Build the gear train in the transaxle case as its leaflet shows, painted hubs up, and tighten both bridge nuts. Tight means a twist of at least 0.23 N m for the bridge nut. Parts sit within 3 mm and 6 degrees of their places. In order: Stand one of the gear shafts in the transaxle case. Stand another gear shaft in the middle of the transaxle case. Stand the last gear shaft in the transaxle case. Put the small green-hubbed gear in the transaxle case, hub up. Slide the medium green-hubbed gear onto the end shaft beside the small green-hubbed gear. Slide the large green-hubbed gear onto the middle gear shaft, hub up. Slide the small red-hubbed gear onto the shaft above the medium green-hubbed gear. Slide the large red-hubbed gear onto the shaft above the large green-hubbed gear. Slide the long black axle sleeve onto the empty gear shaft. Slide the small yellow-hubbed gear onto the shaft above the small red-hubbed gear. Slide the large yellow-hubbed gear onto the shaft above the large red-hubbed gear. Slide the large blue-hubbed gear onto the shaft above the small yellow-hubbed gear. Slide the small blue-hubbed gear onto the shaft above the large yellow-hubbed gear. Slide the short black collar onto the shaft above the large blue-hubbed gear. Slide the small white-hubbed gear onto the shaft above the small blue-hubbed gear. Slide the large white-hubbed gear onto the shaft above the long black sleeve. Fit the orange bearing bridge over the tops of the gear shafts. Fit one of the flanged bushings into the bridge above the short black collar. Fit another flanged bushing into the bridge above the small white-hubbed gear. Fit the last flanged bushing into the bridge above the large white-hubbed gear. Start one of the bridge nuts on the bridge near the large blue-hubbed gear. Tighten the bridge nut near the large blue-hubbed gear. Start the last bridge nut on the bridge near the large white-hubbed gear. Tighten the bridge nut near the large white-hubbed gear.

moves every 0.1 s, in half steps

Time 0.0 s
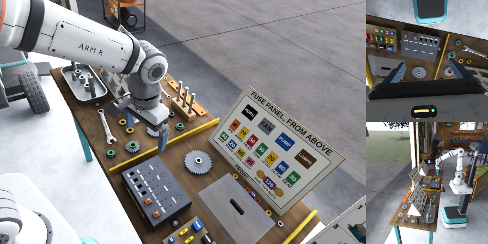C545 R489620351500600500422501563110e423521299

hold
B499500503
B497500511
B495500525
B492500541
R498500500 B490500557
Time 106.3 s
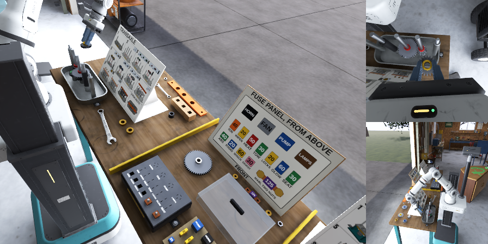C545 R392648522459582461431500573024e391545480

R444420402498528500500
R454460417498522502500
R467496439498514502500
R480510470
R493504491500502500500
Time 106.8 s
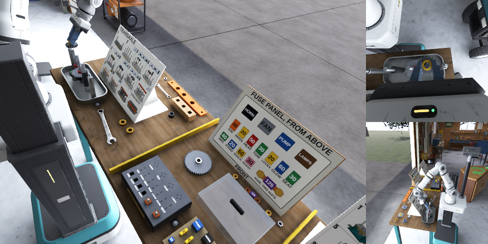C545 R383642507453582466442500581024e385532463

hold
hold
hold
R500508500500496500500
R502516498500494500500
R502522500498492500500
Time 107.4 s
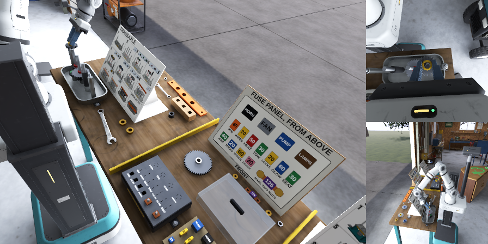C545 R383644507454582466440500580024e385533464

R502524500500494500500
R500530500500496500500
R500536498
R500548500
R500558502
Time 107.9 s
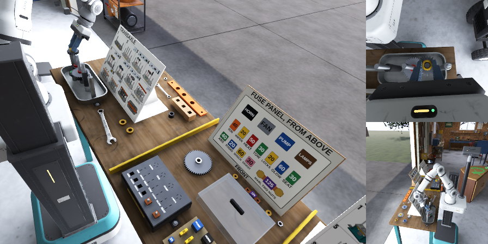C545 R383652507455582464438500578024e387536470

R500568500
R502572500
R502558498
R500538500
R500516500
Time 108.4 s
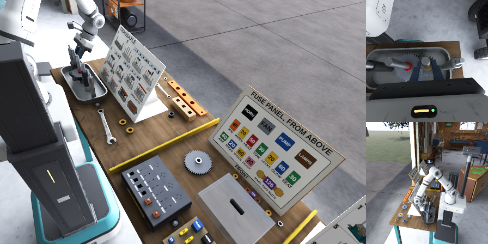C545 R383668507455582464438500578024e391544479

hold
R500500500
hold
hold
R500502498500500500511
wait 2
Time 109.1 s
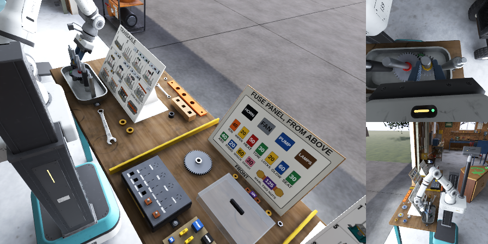C545 R383668507455582464438500578033e391544479

R500500500
hold
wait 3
R500476500
R500446500
R500406504
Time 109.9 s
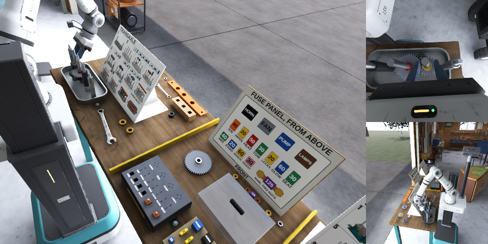C545 R383664507455582464438500578035e390541476

R503386512500502500504
R511400543500508500500
R523432578500516500500
R535466615498528500500
R546484636498538502500
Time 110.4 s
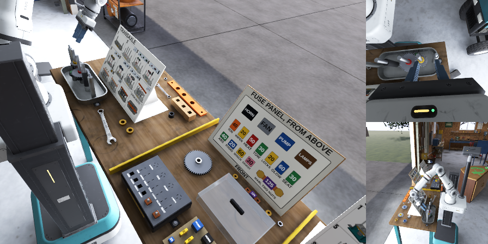C545 R387643521452582469447500584039e389538471

R556492638500546502500
R570494635500550500500
R589494623500554500500
R605496609502556500500
R623502584502556500500
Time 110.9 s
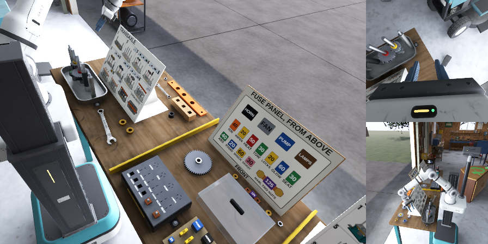C545 R407641552443582492487501599039e401552484

R630514563502554500500
R628546542500548500500
R618580525500542500500
R608604512500534500500
R603610506502530500500
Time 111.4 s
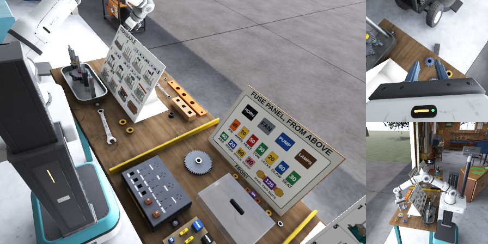C545 R437653562444582514525501597039e419567487

R599614503502524498500
R589612500500520498500
R560596499500514498500
R532574498
R512542499
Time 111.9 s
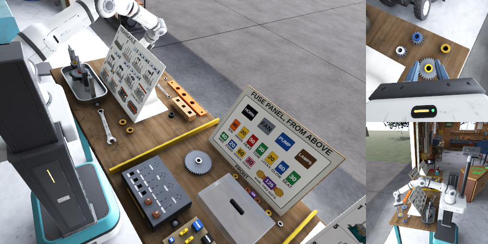C545 R455678562447582522539501592039e431585489

hold
R502502500
hold
hold
R500516502
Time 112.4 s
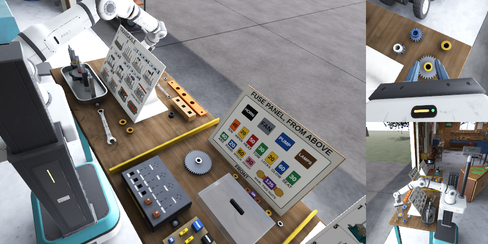C545 R455680562447582522539500592039e431587489

R502532502
R502542502
R502538500
R500524500
hold
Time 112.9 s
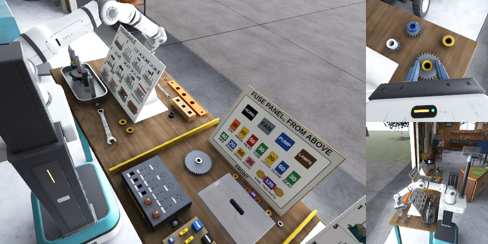C545 R456688562447582522539500592039e433593491

R500500500
R500498498500500500461
hold
hold
hold
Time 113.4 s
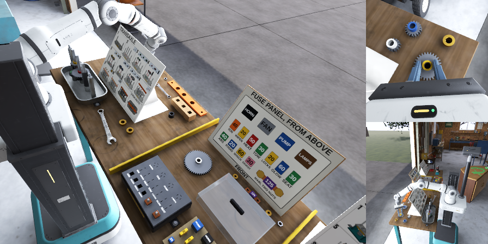C545 R456688562447582522539500592026e433592491

hold
hold
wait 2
R498476500
R494448501
R480408498502496500500
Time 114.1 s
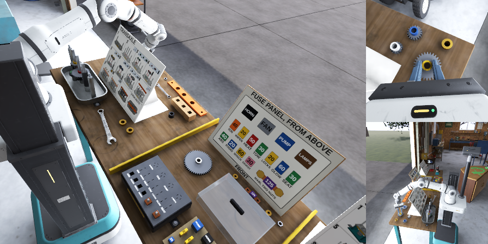C545 R455682562447582522539500592025e432589490

R461384492500492500500
R447368492500490500500
R437368491500488502500
R434370490500486502500
R432372486500482502500
